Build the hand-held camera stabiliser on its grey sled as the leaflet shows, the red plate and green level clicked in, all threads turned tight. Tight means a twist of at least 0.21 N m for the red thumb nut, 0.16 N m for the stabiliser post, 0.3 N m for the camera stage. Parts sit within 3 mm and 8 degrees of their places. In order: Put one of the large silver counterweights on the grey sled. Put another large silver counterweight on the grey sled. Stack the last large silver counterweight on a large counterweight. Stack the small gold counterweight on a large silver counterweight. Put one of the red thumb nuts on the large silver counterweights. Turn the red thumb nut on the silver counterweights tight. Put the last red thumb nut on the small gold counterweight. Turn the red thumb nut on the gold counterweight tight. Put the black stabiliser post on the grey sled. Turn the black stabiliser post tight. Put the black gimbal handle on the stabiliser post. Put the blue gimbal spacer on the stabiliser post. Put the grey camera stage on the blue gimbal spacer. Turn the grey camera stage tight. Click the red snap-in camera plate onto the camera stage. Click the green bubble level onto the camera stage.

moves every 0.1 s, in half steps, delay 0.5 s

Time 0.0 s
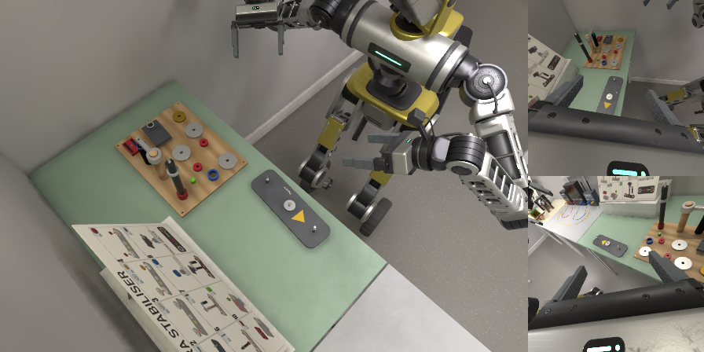C560 R496687450501549413401515507110e513721532 L550679370426553541563533570110e643699341

hold
R500496500 L500496500
R500484500e500484500 L500484500e500484500
R500468500e503468499 L500468500e502468501
R500456500e500456500 L500456500e500456500
R500448500e490450501 L500448500e495452497
R500452500e493454500 L500452500e497456498
R500456500e497458501 L500456500e498458499
R500460500e500460500 L500460500e500460500
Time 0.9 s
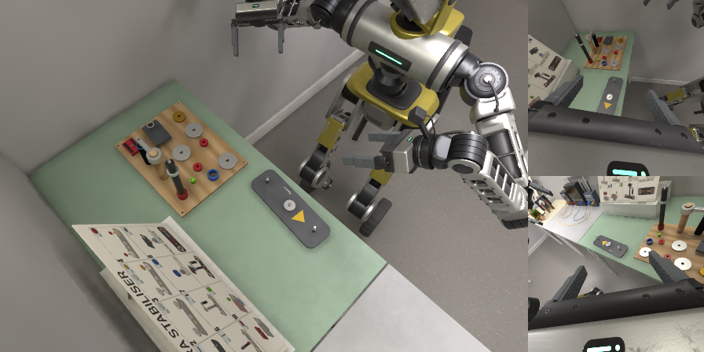C560 R496684450501549413401515507110e513717532 L550675370426553541563533570110e643696341

R500460500e500460500 L500460500e500460500
R500462500e503462499 L500462500e502462501
R500460500e503460499 L500462500e502460501
R500464500e505462499 L500464500e503460502
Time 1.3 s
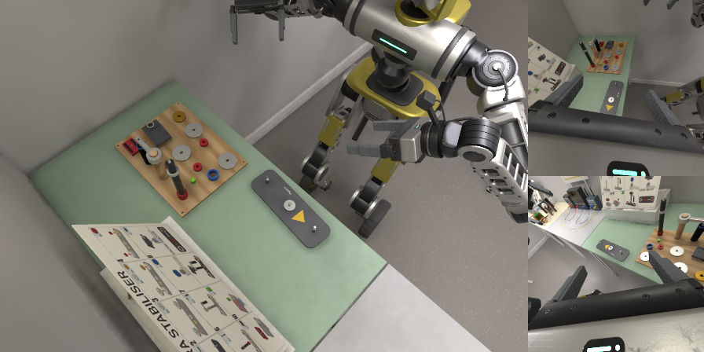C560 R496673450501549413401515507110e511707532 L550665370426553541563533570110e642686341

R500474500e512470500 L500472500e505466503
R500488500e510486499 Le503482502
hold
L500500500
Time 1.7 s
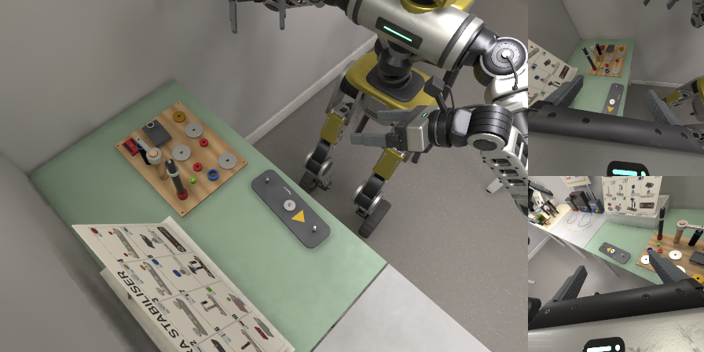C560 R496664450501549413401515507110e511698532 L550656370426553541563533570110e642677341

hold
hold
hold
B508500500
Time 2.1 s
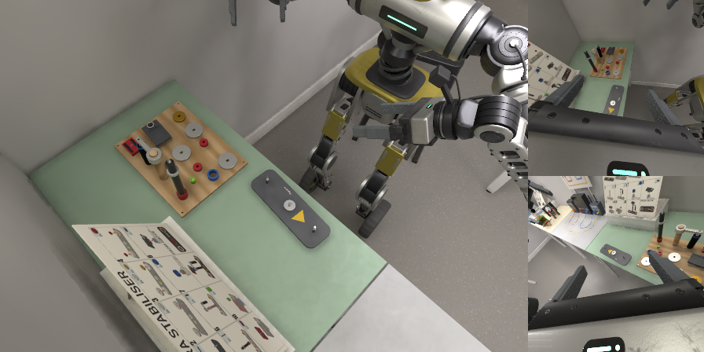C560 R496661450501549413401515507110e513695532 L550653370426553541563533570110e643673342

B522500500
B532500501
B532500501
B520500500
hold
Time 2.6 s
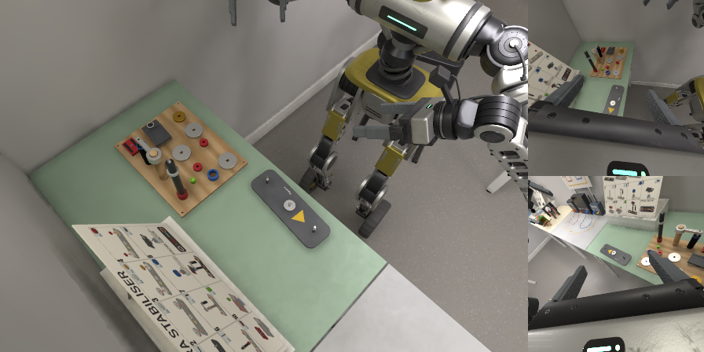C560 R496661450501549413401515507110e512695531 L550652370426553541563533570110e642673341

hold
hold
hold
hold
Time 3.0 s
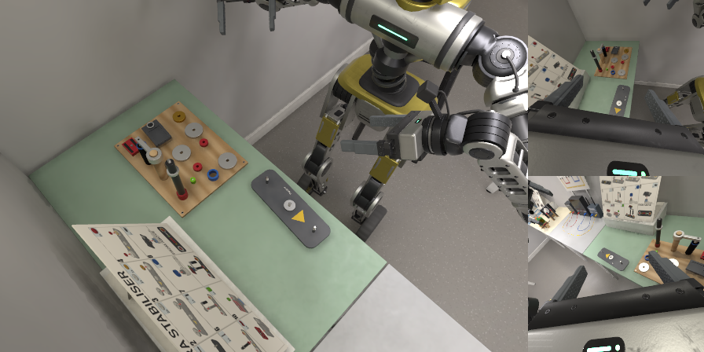C560 R487661440502550413401515507110e504695522 L541653359426553541563533571110e635673332

hold
hold
hold
hold
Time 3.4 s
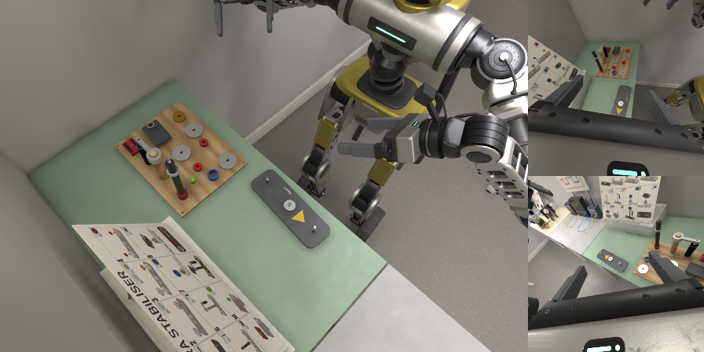C560 R488661441501549413401515507110e505695522 L542652360426553541563533570110e635673332

L501502498500498500500
L501506491503494499500
L501510482505490499500e510512506
L504514472509484496500e511518509
L507520465512478495500e521520512
L509526457514472496500e529522517
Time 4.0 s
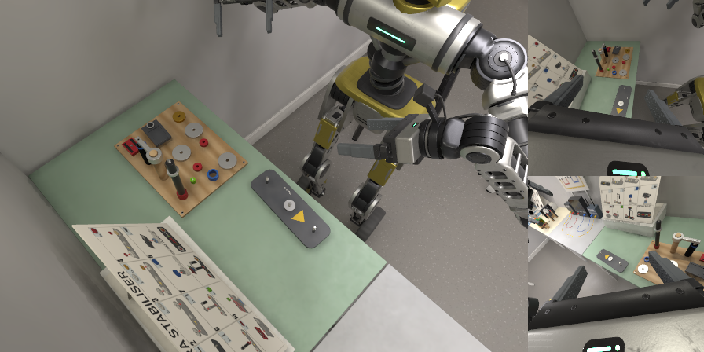C560 R488661440501549413401515507110e505695522 L542652360426553541563533570110e635673332

L513532450515468495500e533524519
L518540444516464493500e537524524
L524544438517460491500e542524527
L531548435518458489500e546520529
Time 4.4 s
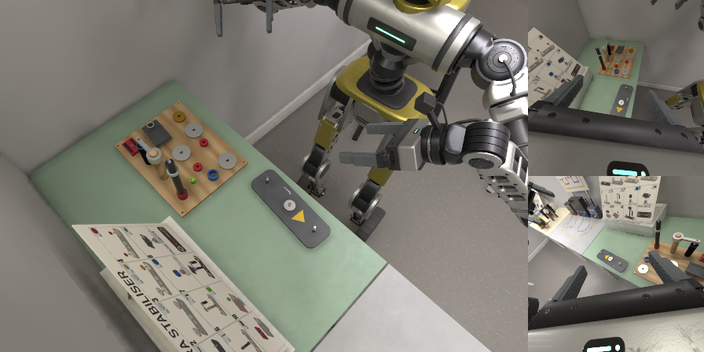C560 R488661440501549413401515507110e505695522 L542655355423552537556528578110e638676334

L537552431518456489500e549516531
L543554433518454489500e550514533
L552554433516452488500e552508534
L557554433512452486500e552502534
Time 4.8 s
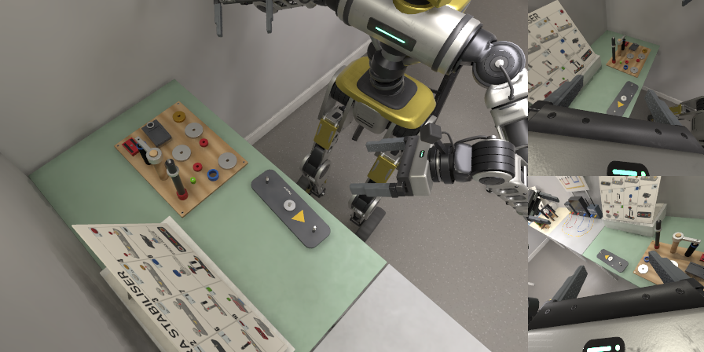C560 R488661440501549413401515507110e505695522 L546663344418553523536516592110e646681339

L561552438510454487500
L562546444507454488500
L564542449507456488500e544484528
L564536453504460489500e541480526
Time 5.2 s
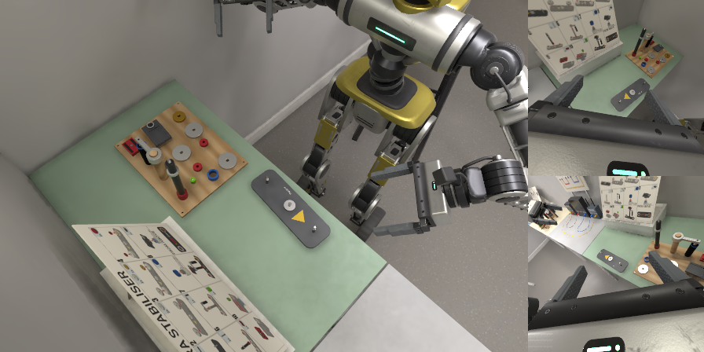C560 R488661440502549413401515507110e505695522 L554674329418557503504501600110e657684346

L559530458502464489500e537480524
L556524463501468491500e532478521
L550520469498472492500e527480518
L543516474498476492500e523480513
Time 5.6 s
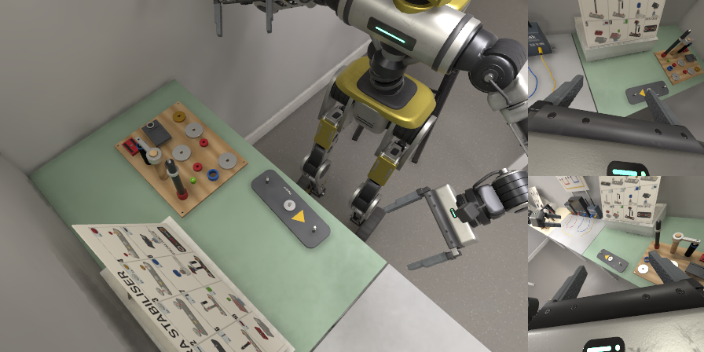C560 R488661440501549413401515507110e505695522 L567685316427565480469495595110e668683353

L535510479497480494500e517482510
L529508482499484495500e515482506
L523506488498488496500e510486506
L517504491499492497500e507490504
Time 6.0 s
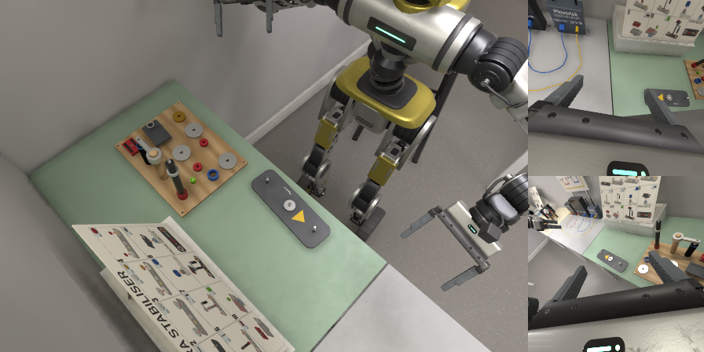C560 R488661440501549413401515507110e505695522 L580691307439570463445496584110e675679358

L509502496499494497500e504492500
L504500498
hold
hold
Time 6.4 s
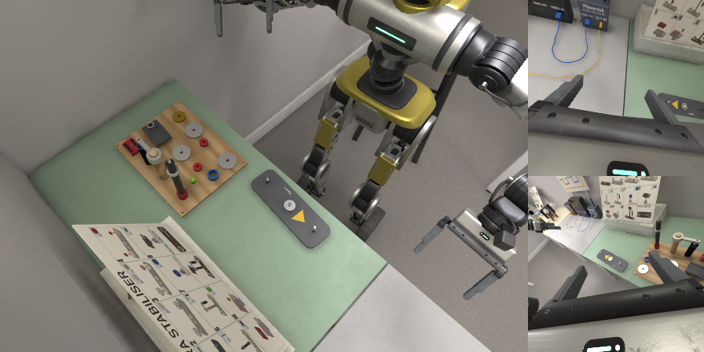C560 R488661440501549413401515507110e505695522 L587693303448572454434500575110e678675360

hold
hold
R498502499501500498500
R498502496500500496500
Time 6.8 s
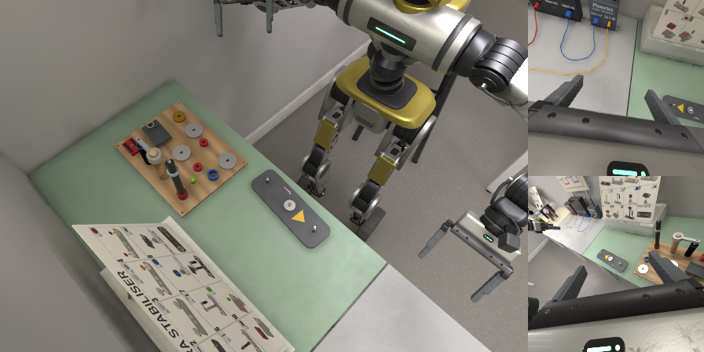C560 R488661440501549413401515507110e504695522 L589693302450572451431502573110e678674360

R496504491501502494500e492502493
R495508488502504492500e489504487
R495510485504504489500e486502488
R492512482504504484500e484500488
R490514478505504482500e480498486
R489516475507506483500e479498484
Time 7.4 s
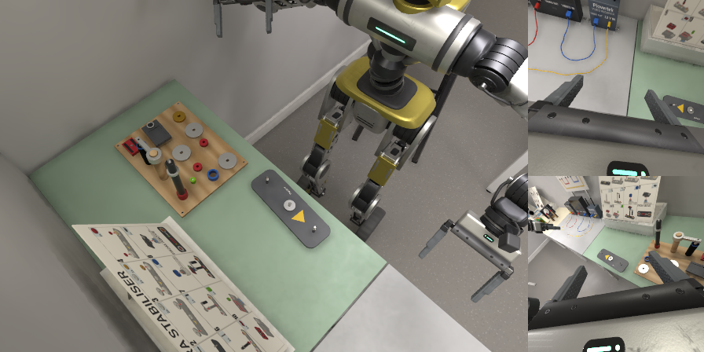C560 R487661440502550413402517507110e504695522 L589693302450572452431502573110e678674360

R490520473510508483500e476498482
R489524471512510479500e475498479
R488526468513510477500e473496478
R489528466515512478500e472494477
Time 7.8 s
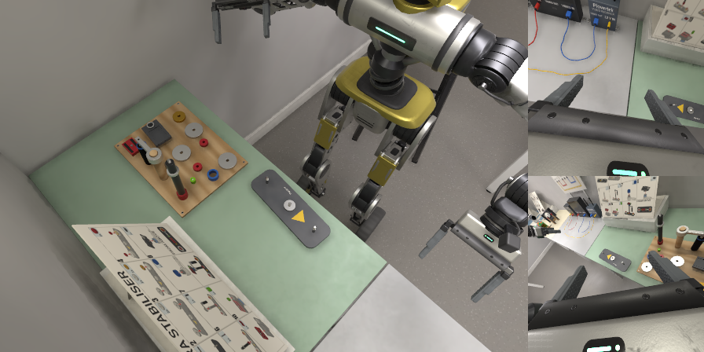C560 R486664436505552415404526511110e500695519 L589693302450572452431502573110e678674360

R490532465517514478500e470492476
R489536464519516479500e470490476
R488540465521518480500e470488476
R488542465523520481500e470486476
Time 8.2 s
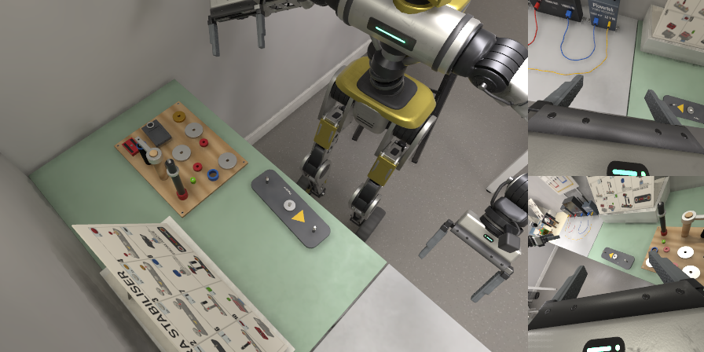C560 R483668430508557418410539519110e495694515 L589693302450572452431502573110e678674360

R487544467525522484500e470482476
R486548471526524487500e472482477
R483550477528526488500e472482477
R480552482527530490500e474478481
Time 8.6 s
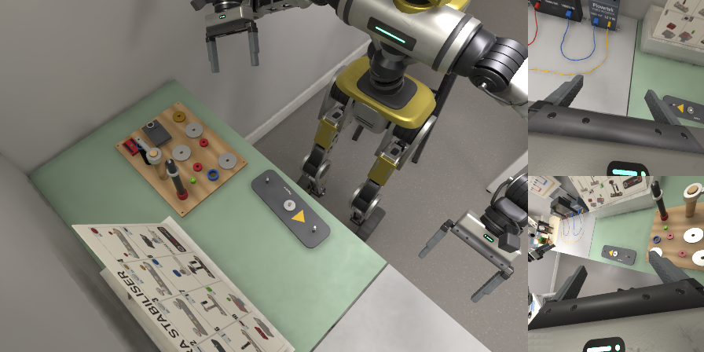C560 R481676422510567426420550534110e488692509 L589693302450572452431502573110e678674360

R478552485526532494500e475476483
R476554493526532499500e478474483
R473552498527534502500e478474485
R467552504526536503500e480472486
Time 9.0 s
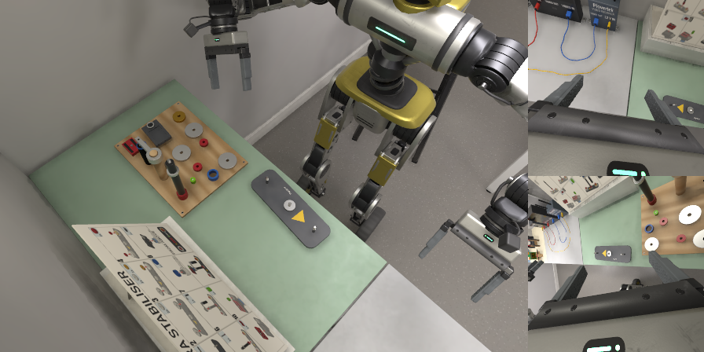C560 R478686415507579438434550556110e481688504 L589693302450572452431502573110e678674360

R466550511524536507500e483472490
R462546518522536510500e483472493
R460542521521536512500e484474496
R460540525518536513500e487476495
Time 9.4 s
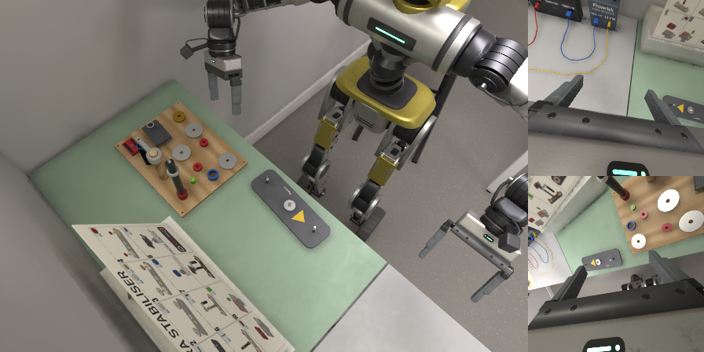C560 R473698413497589455452538579110e476682500 L589693302450572452431502573110e678674360

R458536529517534514500e489476498
R458530533516532516500e491476499
R460526534513530517500e493478500
R462522534511528518500e493480500
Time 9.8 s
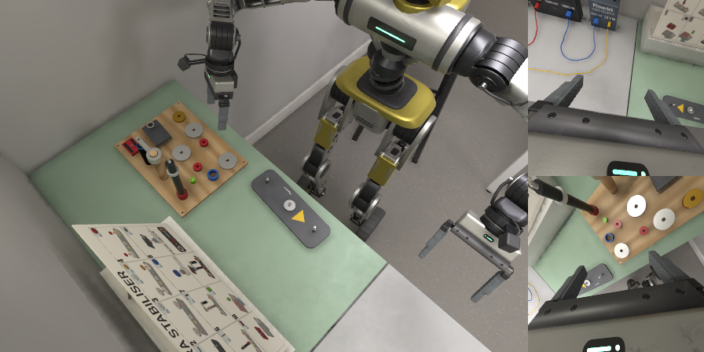C560 R465708416482595475475520595110e473676498 L589694302450572452431502573110e678674360

R462518534509526517500e495482501
R465514533507522516500e496484502
R470512531507520516500e496486502
R474510529505518515500e497488501
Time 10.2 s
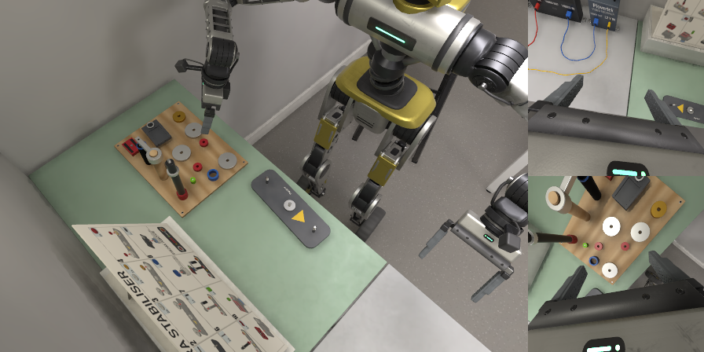C560 R456716422467594493498507600110e471671498 L589693302450572452431502573110e678674360

R477506524505514512500e498490503
R482504520503512511500e499492502
R487504515502508508500e499494502
R490502510501506505500e499494502
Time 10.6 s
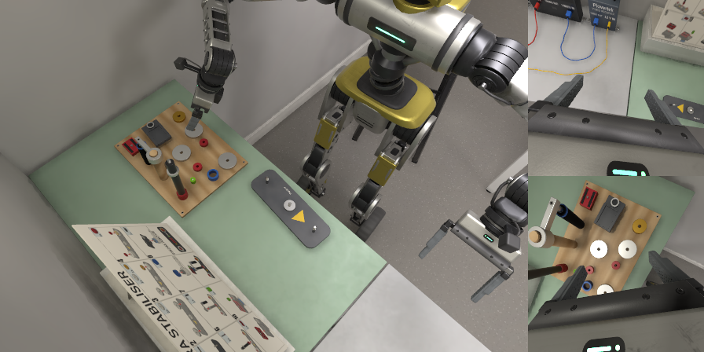C560 R448720429456590506516501599110e470668498 L589693302450572452431502573110e678674360

R494502506
hold
hold
hold
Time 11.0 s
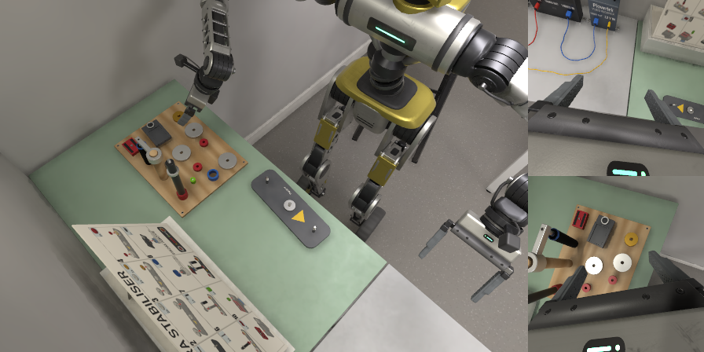C560 R444721434449585514527500596110e469666499 L589693302450572452431502573110e678674360

hold
hold
hold
R505530499502500501462
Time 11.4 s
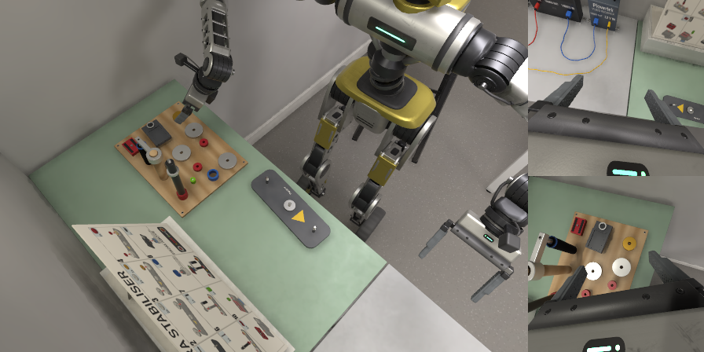C560 R443721436448584515529500596110e469665499 L589693302450572452431502573110e678674360

R513562498
R515574497
R516570496
R514560496
R511548497
R505532499
R503518499
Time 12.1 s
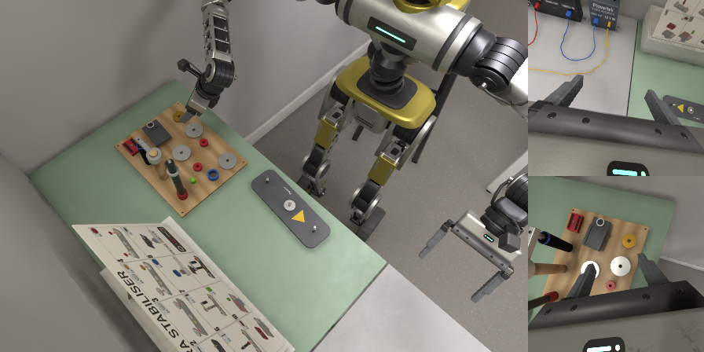C560 R444730435448584516529499596072e470670497 L589693302450572452431501573110e678674360

R503510499
hold
hold
R500500500
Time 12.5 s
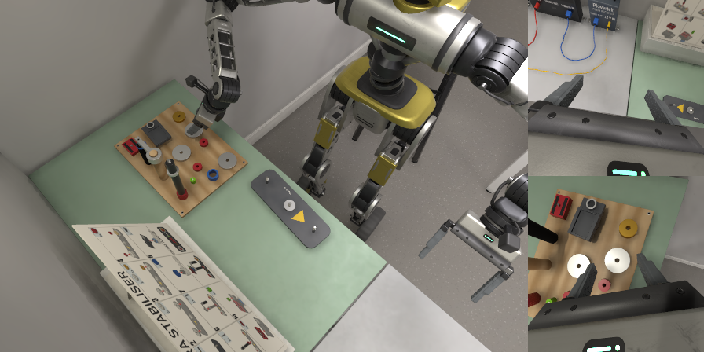C560 R447742434448584516529500596072e471675494 L589693302450572452431502573110e678674360

hold
hold
hold
hold
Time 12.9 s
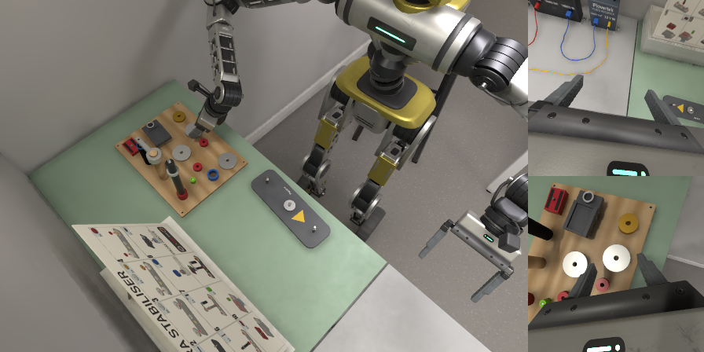C560 R447744434448584516529500596072e471675494 L589693302450572452431502573110e678674360

hold
R492514502
R484526504
R484530504
R486524504
R488520505
R491516504
R495508501
hold
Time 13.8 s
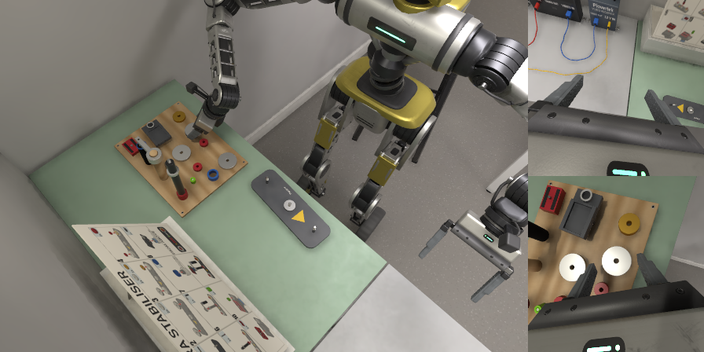C560 R445748435448584516529500596072e471676494 L589693302450572452431502573110e678674360

hold
R500500500500502500474
hold
hold
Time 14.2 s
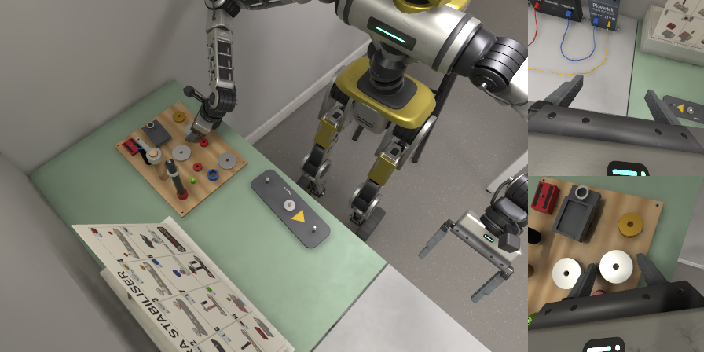C560 R443751436448584516529500596072e472677494 L589693302450572452431502573110e678674360

hold
hold
hold
R505472496
R514446487500496500500
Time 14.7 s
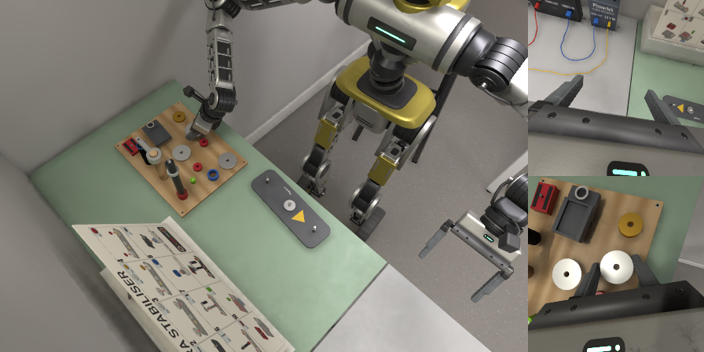C560 R443751436448584516529500596057e472677493 L589693302450572452431502573110e678674360

R533442466500474500500
R558456443500452500500e493486496
R580470421500438500500e493500480
R597482408500434500500e495514465
R603488405500432500500
R600488405498432499500
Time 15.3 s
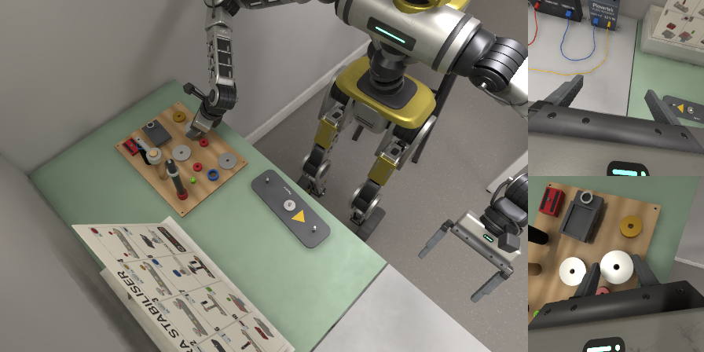C560 R445744434447584514526500597057e471675494 L589693302450572452431502573110e678674360

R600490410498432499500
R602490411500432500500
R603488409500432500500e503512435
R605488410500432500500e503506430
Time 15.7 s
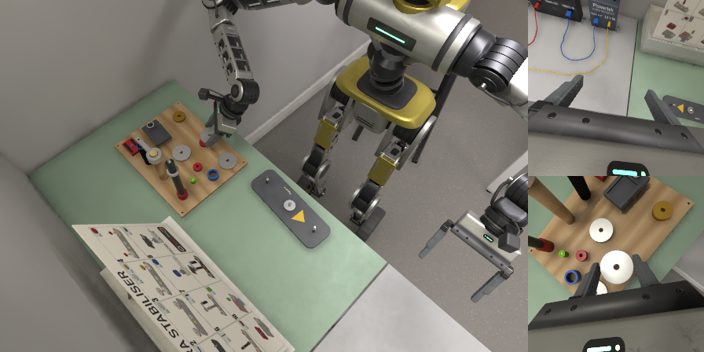C560 R463739416447584489480499598057e470677487 L589693302450572452431502573110e678674360

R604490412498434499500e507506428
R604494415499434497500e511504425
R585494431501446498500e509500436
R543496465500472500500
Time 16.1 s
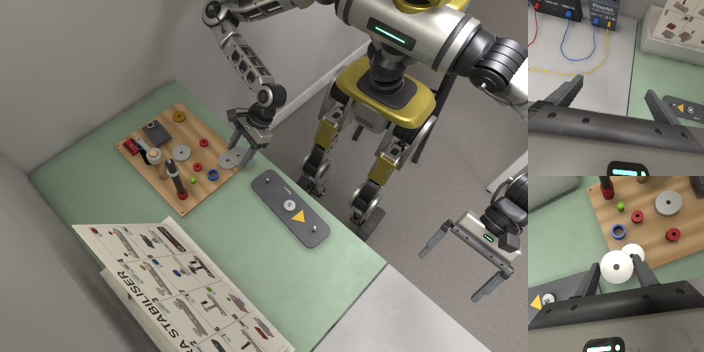C560 R485736396459584465434499575057e471681475 L589693302450572452431502573110e678674360

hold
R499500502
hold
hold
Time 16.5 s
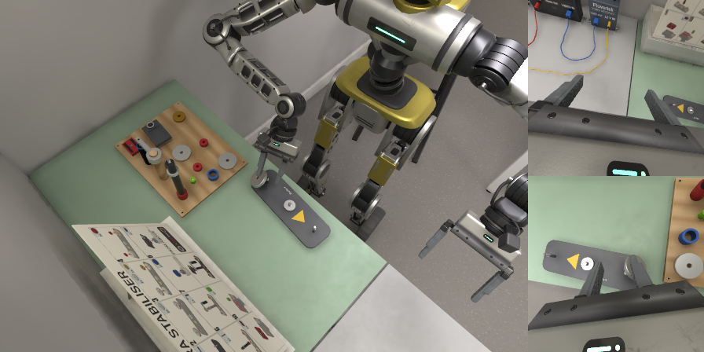C560 R507734377481584449406500535046e472682459 L589693302450572452431502573110e678674360

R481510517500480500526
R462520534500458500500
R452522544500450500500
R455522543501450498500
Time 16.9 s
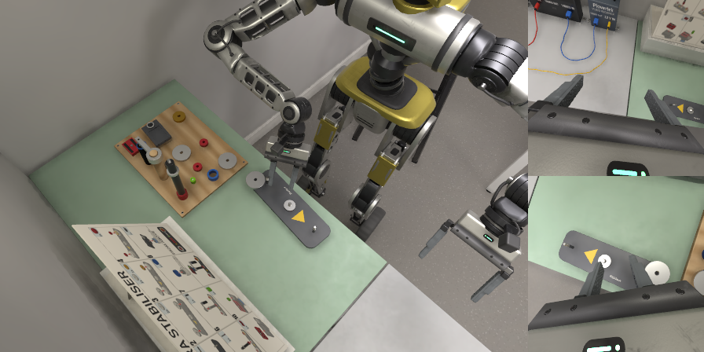C560 R510734375484584448404500528046e472682458 L589693302450572452431502573110e678674360

R455522543501452498500
R456522541500452500500
R463518536500458500500
R470512529500468500500e494468515
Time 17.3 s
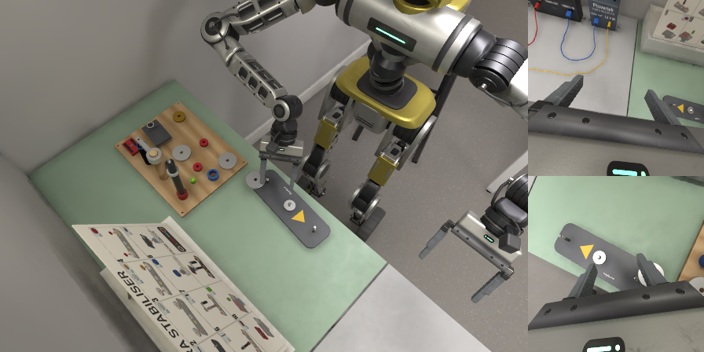C560 R505737380495584446400499509072e468676471 L589693302450572452431502573110e678674360

R480508519500478500500
R487506511500486500500
R494504506
hold
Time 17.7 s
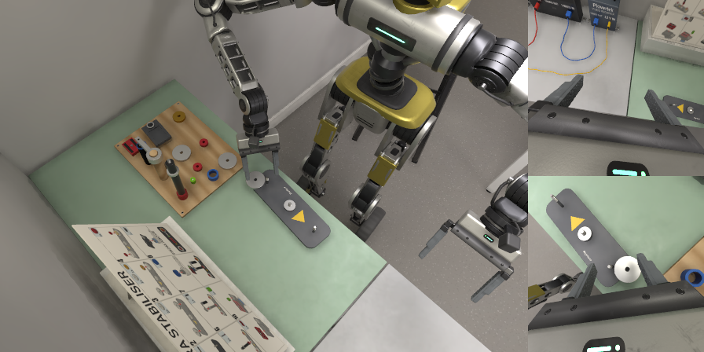C560 R496742389514584448404500473072e466668481 L589693302450572452431502573110e678674360

hold
R504520493500498500500
R507538483
R506540481
